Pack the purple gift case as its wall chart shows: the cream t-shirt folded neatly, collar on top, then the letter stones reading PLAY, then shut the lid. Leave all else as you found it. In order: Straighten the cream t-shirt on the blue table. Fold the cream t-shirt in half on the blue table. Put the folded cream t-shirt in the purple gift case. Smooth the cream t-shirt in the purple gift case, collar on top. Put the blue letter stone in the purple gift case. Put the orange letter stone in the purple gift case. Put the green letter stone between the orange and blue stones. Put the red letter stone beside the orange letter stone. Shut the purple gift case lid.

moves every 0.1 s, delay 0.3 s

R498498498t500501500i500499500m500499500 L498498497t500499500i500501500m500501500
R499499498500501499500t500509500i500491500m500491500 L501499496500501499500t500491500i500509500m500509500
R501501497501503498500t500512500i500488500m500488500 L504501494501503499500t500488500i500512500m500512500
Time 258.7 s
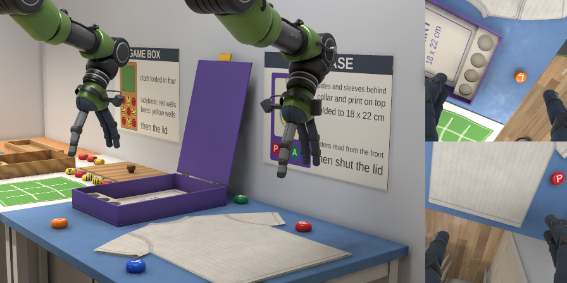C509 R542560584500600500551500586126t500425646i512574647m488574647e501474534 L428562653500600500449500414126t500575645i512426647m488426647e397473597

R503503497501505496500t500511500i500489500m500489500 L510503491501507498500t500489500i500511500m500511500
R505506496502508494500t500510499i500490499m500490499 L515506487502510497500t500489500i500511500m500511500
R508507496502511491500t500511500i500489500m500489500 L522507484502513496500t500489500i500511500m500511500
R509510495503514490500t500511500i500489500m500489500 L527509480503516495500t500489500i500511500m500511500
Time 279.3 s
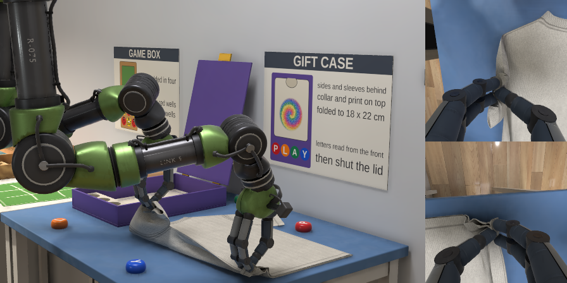C509 R516600553482597486425477438000t500492645i512504647m488503647e429547530 L466585611482598488581522554000t500507645i512496646m488495647e381547633

R500498501
L500499501
R499499501500500500500
hold
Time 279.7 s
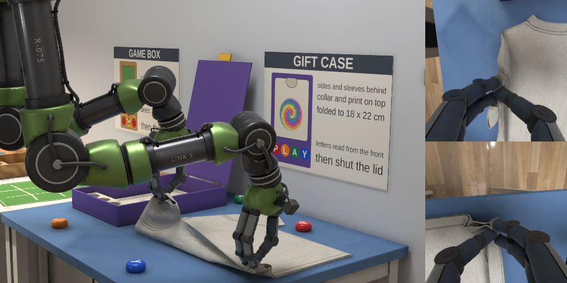C509 R518599554478596484426473438000t500492645i512504647m488503647e433547531 L472582615478596485579527555000t500507645i512496646m488495647e389547631

hold
hold
R499499500
hold
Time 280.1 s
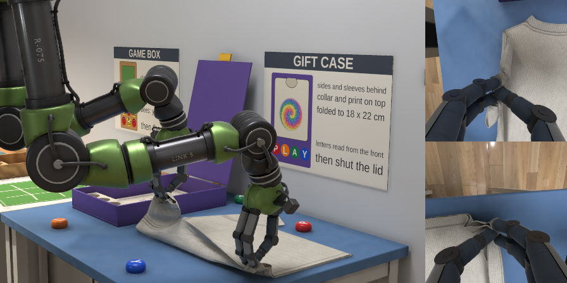C509 R517599554478596484426473438000t500492645i512504647m488503647e433547531 L472581615477596485579527555000t500507645i512496646m488495647e389547631

hold
hold
R501500501499500501500 L506501505499500501500
R503500503498500503500 L512503510498499502500
R505500504497500504500 L518506514497498504500
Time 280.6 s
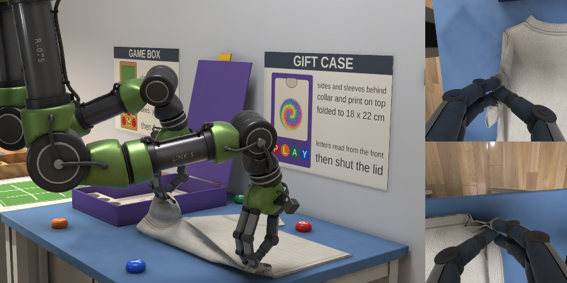C509 R518599554478596484426473438000t500492645i512504647m488503647e433547531 L472581615477596485579527555000t500507645i512496646m488495647e389547631

R506501505497500504500 L520509516497498504500
R506501504497500504500 L520512516498498504500
R505502504497500503500 L520514516498498504500
R504502504497500504500 L519515514498498504500
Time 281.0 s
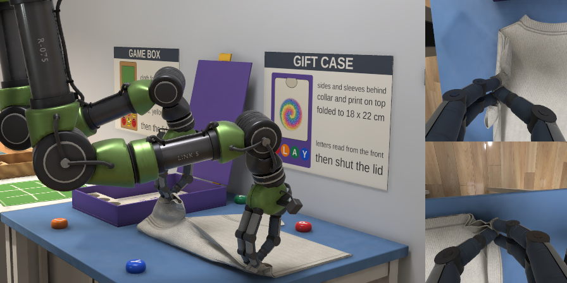C509 R518599555476595482427470439000t500492645i512504647m488503647e436547532 L475582617476595483578530555000t500507645i512496646m488495647e393547630

R504502505497500504500 L518517514498498504500
R505503504497500504500 L517517514498498504500
R505503504497500503500 L517518514498498504500
R505503504497500503500 L516518513497498504500t500473484
